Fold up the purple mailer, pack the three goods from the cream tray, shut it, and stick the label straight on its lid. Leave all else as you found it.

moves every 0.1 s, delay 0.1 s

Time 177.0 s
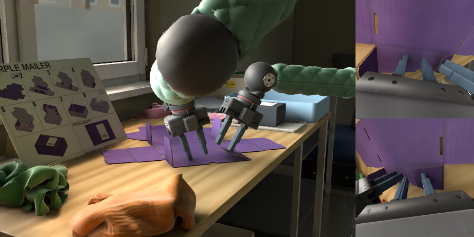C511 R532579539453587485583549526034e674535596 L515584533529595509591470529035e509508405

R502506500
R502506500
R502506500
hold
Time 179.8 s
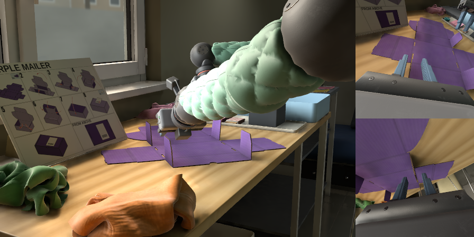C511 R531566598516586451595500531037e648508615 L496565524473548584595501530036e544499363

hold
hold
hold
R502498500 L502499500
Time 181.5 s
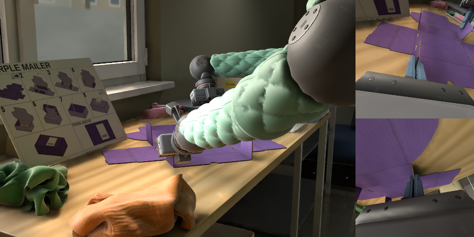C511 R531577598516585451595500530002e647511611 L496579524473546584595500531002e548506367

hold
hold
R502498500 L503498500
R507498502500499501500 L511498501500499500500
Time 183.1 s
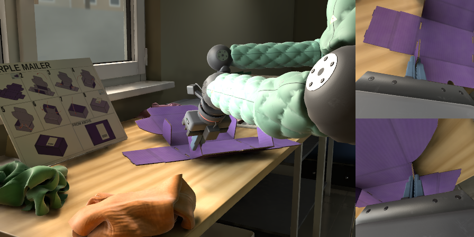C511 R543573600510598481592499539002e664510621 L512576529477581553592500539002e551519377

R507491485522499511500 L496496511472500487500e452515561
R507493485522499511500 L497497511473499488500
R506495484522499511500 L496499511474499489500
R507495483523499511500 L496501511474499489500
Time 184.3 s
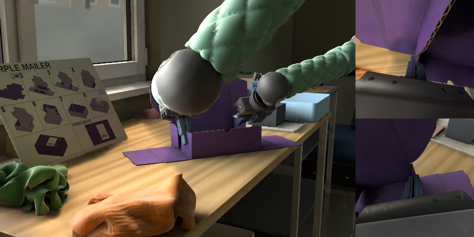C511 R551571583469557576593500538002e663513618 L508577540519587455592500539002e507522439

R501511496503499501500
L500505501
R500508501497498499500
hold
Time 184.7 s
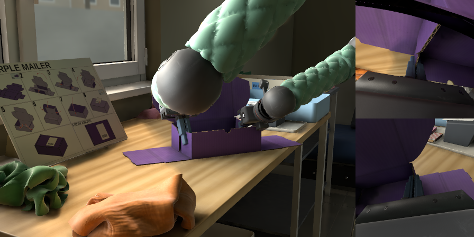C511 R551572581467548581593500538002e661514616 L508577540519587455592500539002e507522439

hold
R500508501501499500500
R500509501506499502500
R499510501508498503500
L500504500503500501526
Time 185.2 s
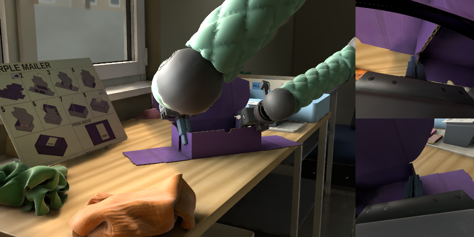C511 R551572581466543583593500538002e661514615 L508577540519587455592500539002e507522439

R500510501
L500502501e494495498
L499486500e480480497
L498465500503499500493e465461496
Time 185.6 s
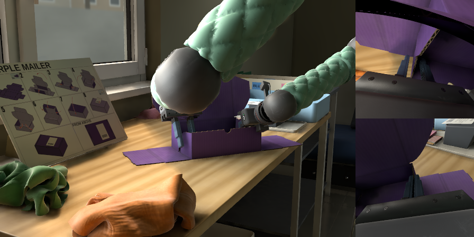C511 R551572581466543584593500538002e660515615 L508578540519588457592500539028e506521439

L488458497510498497500e465454480
L473461494522496492484e477456457
L463474491530494489500
L455484491533494488500e495460441
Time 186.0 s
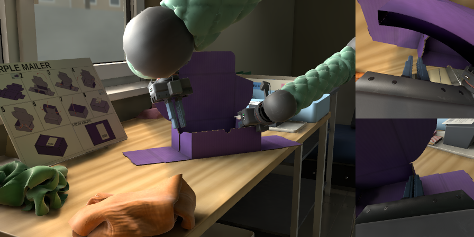C511 R551572581466543584593500538002e660515615 L500563539526594477590485541012e494504429

R500510501502498502500 L452495493530494488496e494462455
R501510502502499504500 L446500495525495487500e499478473
R502510502501499506500 L445507495518496486494
R503510503500499508500 L444514495512498486500
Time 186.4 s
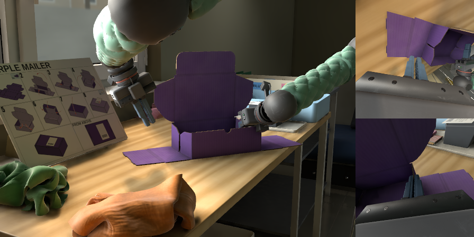C511 R551572581465542584593502538002e661515615 L479562536544588516581453535000e492490410

R504510503499499509500 L455524496507499488500
R504510503499499509500e507503501 L474537499504500492500
R503510503500499507500 L492541501
L501534501500500500500
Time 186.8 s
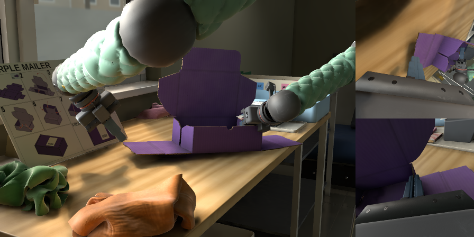C511 R553572581461542582592512537002e665515616 L463575535557578525572438531000e495498416

L502522500
L502510500
L501502500
hold
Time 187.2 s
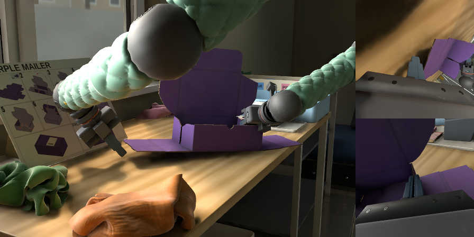C511 R553572581461542582592513537002e665515616 L463583535557578525572438531000e497504419

hold
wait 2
L500498500
hold
hold
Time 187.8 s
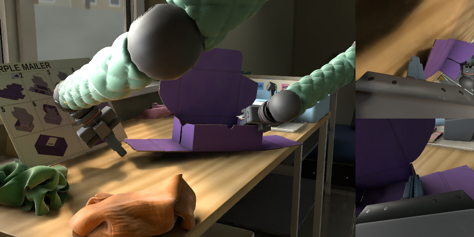C511 R553572581461542582592513537002e665515616 L463583535557579525572438531000e497504420

L501499499
hold
L502498500
R501509502 L512496505
R501508502502499502500 L523493509
R499507501503499499500 L521486508502500495500
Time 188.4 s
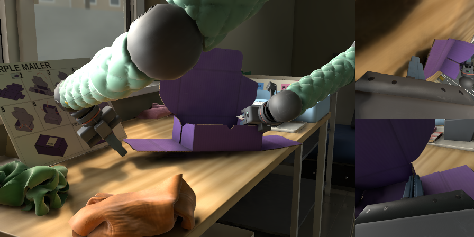C511 R553572581461542582592513537002e665515617 L465583536557579525572438531000e498504419

R498507500505499495500 L512479504504500490500
R496507500506499493500 L512479504505500489500
R496507500506499494500 L514478505505500490500
R498507500505499497500 L519477507
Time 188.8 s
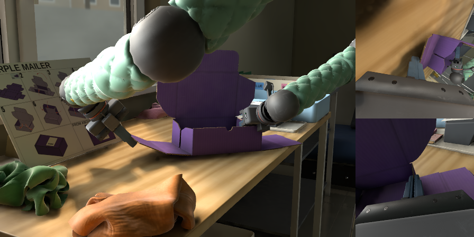C511 R552572581464543583592505538002e663515616 L471576539565571528565430528000e499505418

L522475509500500500520
L525477511497500507500
R500508501503499501500 L527482511495500512540
L526487511494500515538
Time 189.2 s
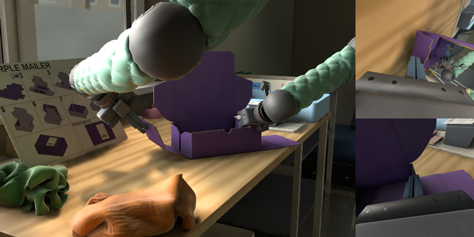C511 R551572581465542584592501538002e661515615 L480566542565571528565429528012e498502415

L525491510493500517538
L525495510492500518500
L526498510491500520500
L526500510490500522500
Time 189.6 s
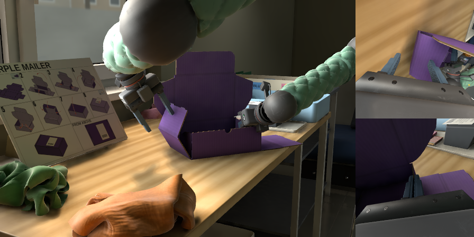C511 R551572581465542584592500538002e661515615 L490563547546587520580450534072e495497415

L525502510490501522500
L522504509490501523500
L519506507490500524497
L514510505493500517500
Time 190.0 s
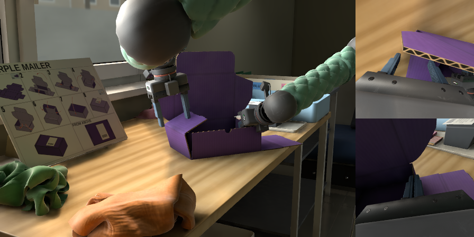C511 R551572581465542584592500538002e661515615 L500564551515599507591483539072e493499422

L508513503497500507491
L504514501
L502515500500500500486
L503521500505500503500
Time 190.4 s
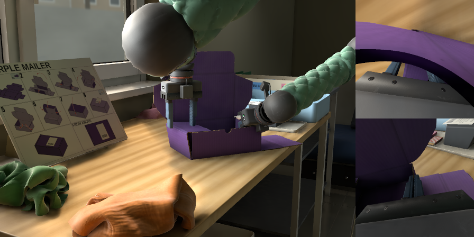C511 R551572581465542584592500538002e661515615 L504568552500600501592500540060e494503427

L503527500511500505497
L504534500516500507500
L503539499517500508481
L499528499513500506500
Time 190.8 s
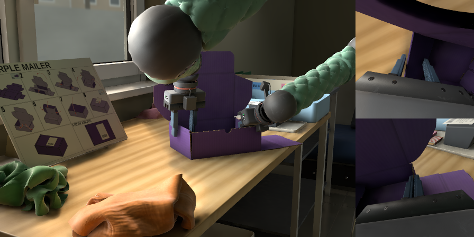C511 R551572581465542584592500538002e661515615 L505576553495599515592499540044e498505421

L498512498506501502473
R501508501 L496502498
L501500499
L500498499
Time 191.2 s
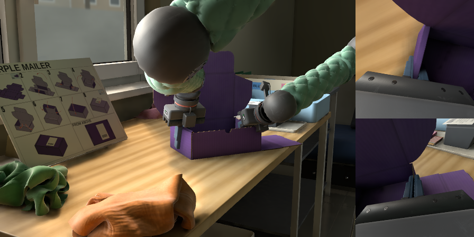C511 R551572581465542584592500538002e661515615 L503582552489596526592500539008e500505416

L500497499
hold
L501496499
hold
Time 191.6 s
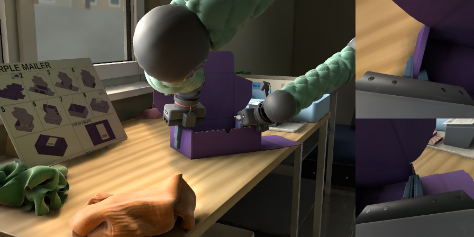C511 R551572581465542584592500538002e661515615 L503582552489596525592500540008e500504415

hold
hold
R501506500501499500508e495499499 L501499499505500501508
R501504500501500500500 L501501499509500503500
R501503499 L500501501513501505500
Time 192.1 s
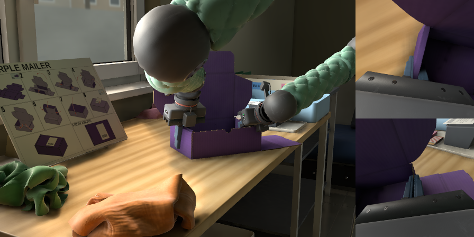C511 R551572581465542584592500539002e660514615 L503582552488596526592500540008e500504414

R502501499500501501500 L500503501515501506500
R501500500497501500500 L501505500513502505500
R500499501496501499500 L501508499509501504500
R500498502497501499500 L502510498507501503508
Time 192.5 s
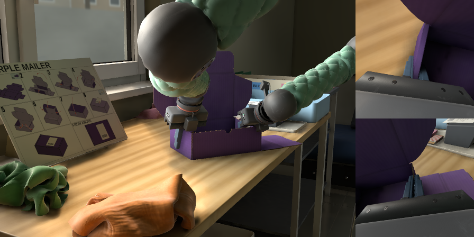C511 R551572580465544583592501538003e661514616 L502582552483590540592500540009e503504408

L502511498506501502500
hold
hold
R501499501501500500500 L502510498504501501500
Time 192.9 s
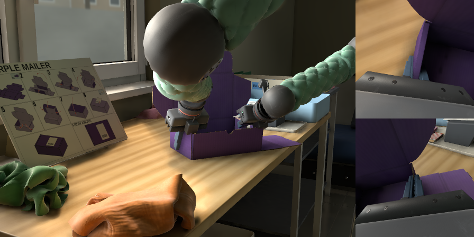C511 R551572581466547581593501538002e661514616 L502583553480588544592500540009e505504406

hold
hold
R501498500500500500523 L502510498504501501500
R501497499 L502511498505501502500
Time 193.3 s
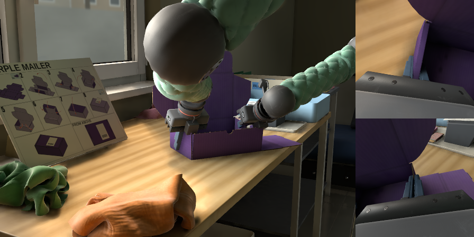C511 R551572581466547581592501538002e661514616 L502583553480588544592500540009e505504406

R500497498 L502512498507501503500
L502512497508501503500
R501498499
hold
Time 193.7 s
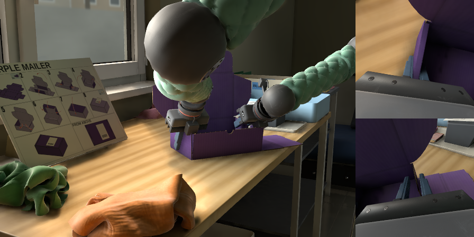C511 R551571580466547581592500538025e661514616 L502583552481587546592500539009e505504405

hold
hold
hold
hold
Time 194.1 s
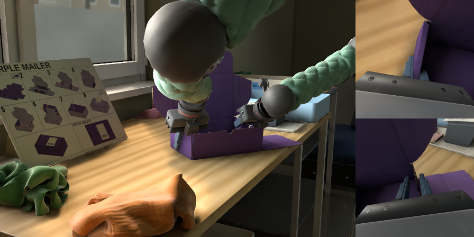C511 R551571580466547581592500538025e661514616 L502583552481587546592499539009e505504405

R499499499
hold
hold
R501499500
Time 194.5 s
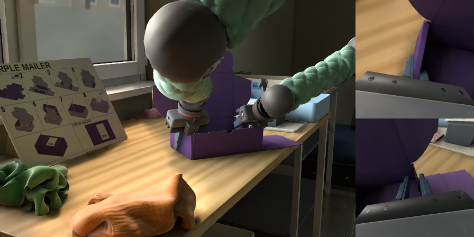C511 R550571580466547581592500538025e661514615 L502583552481587546592499539009e505504405

hold
L502511499506500503490
R500498499 L501506499503500501500
R500497499500500500503 L501501500501500500500
L500499500
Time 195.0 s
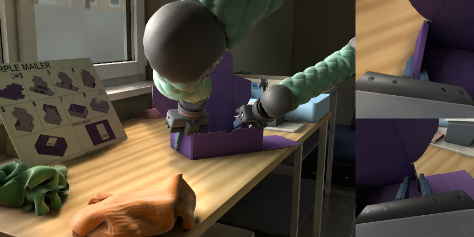C511 R550571580466547581592500538025e661515615 L502583552481587545592499540009e505504405

R502494500499500500500
R504479502496500500500e503490510
R508465506491498500491e512484519
R517466514479495500500e538482530
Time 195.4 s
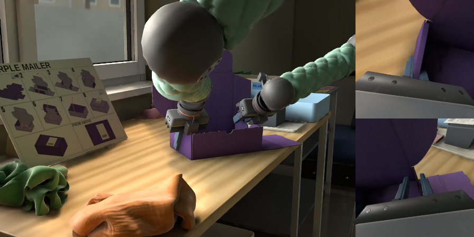C511 R551565581466551579592502539028e661513617 L502583552481587545592499540009e505504405

R526477520468491499485e564481536 L500500502501500500500
R530486525462490499500e576479535 L493500509502500498500
R531493525460489500495e579477530 L485500515503499496500
R532502526461489503500e581476523 L479500517504499495500
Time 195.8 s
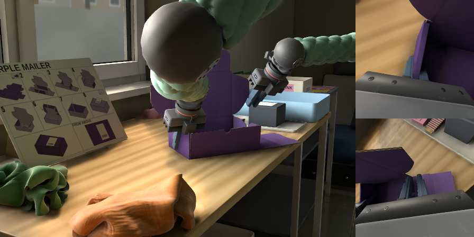C511 R561557589459580544587520545007e685505631 L500583555483587546592497540009e504504407

R532508528462489505493e580474517 L478500518504500496500
R530516526466490508500e569479508 L480499517504500496500
R528524527470492510500e558483504 L481499516503499496500
R521533521477495509500 L485500513503499497500
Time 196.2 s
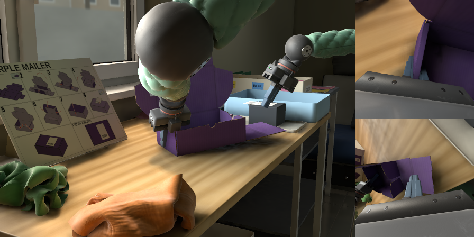C511 R574562600449586492578549539000e718495638 L491583562489587549591489541009e501504412

R512543514485497506500 L488500511502500498500
R504545505493498503500 L491499508502500499500
R499538501 L496500504502500499500
R499524499e491509496
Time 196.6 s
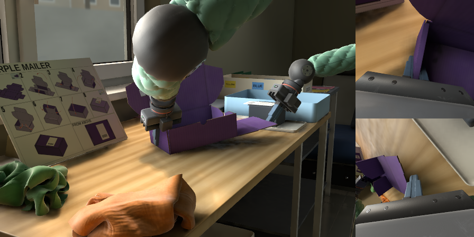C511 R577579605444579475572561532000e728496636 L486583566491586550590486541009e499504416

R501510499e494503499
Re496500500
hold
hold
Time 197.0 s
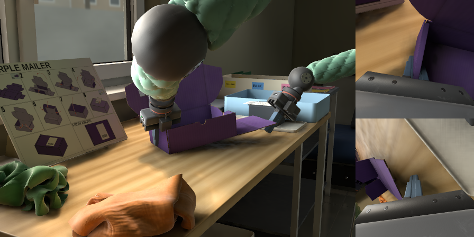C511 R577583605444579475572561532000e726498635 L486583566492586550590485541009e499504416

R488496494
R478492490499500501500 L501499500501500501500
R481485491497500506500 L502500500500500504500
R491480495496501510500 L502500500498500507500
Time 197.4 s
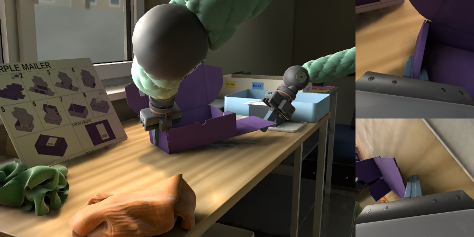C511 R571581603443578474571563532000e722499635 L486583566491586549590486541009e499504416

R494477496495501511500e505498501 L503500501498500509500
R490477494496500510500 L503499501498500509500
R483477492 L502500500499500507500
R479476489500500499520
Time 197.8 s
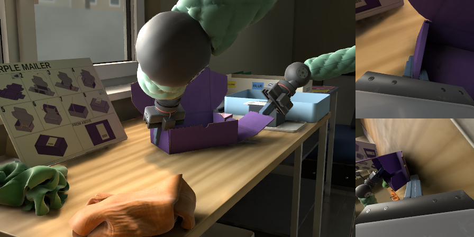C511 R567572601433568470562574527000e724499635 L487583566481587545591498541009e501507418

R476478488503500493500
R475482487505500488540
R474487487507500484540 L502500500502500500500
R477492489508500482540e441487509
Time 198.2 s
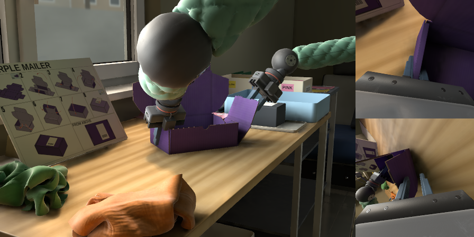C511 R557564596441576473570565531038e713499637 L486583566480587545591500541009e501507418

R477495489509500480526e433484507
R476497489510500479500e428483503
R476499488510500478500e425483498
R477501488510500477500e422482493
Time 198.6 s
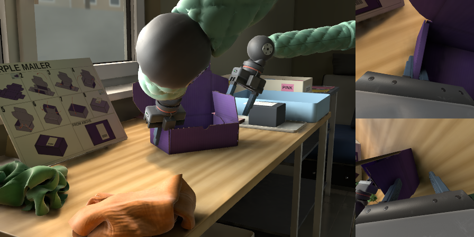C511 R546563592465592484585538537072e688493639 L486583566480587545591499541009e501507418

R480504490511500476500e422482487
R483506491511499476500e426484482
R490509494507499484500e450493483
R496513496503500493488e475502487
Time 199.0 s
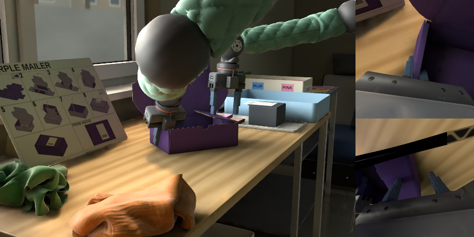C511 R538565588497600498591503541072e658486635 L486583566480588544591500542009e501507418

R500514500
R501513500502500501474
R500518499507500503500
R500524499512500505497
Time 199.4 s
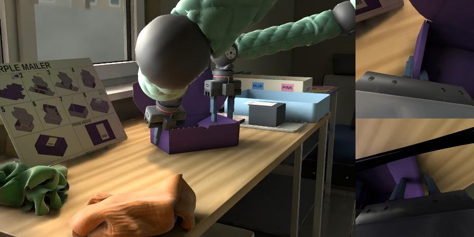C511 R537571587499600501591501541046e652487632 L486583566480587544591500541009e501507418

R498529498516500507500
R498528498518500508482e487509488
R502519499512500505500
R505508501505500502490
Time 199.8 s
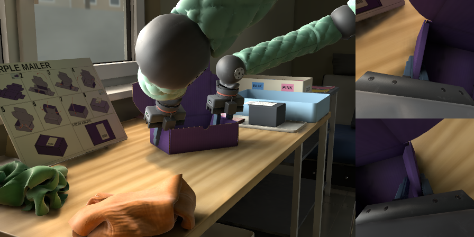C511 R536581587489597523591500541029e650490629 L486583566480588544591500541009e501507418

R508507503501500500490
R510505503500500499490
R509504503501500498490
R507503502501500497490
